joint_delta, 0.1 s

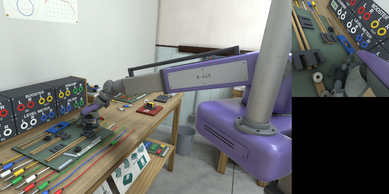R joints -37 73 171 29 -45 -51, 564 491 10, 0 0 -100, 30 95 0, 12, tips 17 25 104, 17 71 105, 6 34 82, -9 30 74, -18 31 65. Torso joints 701. Base. Camera -312 568 466, 87 -37 -32, -38 -92 5

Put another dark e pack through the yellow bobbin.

R500512496494490508490t500506498i501493498m500499496r500499496l501500497 B500500500
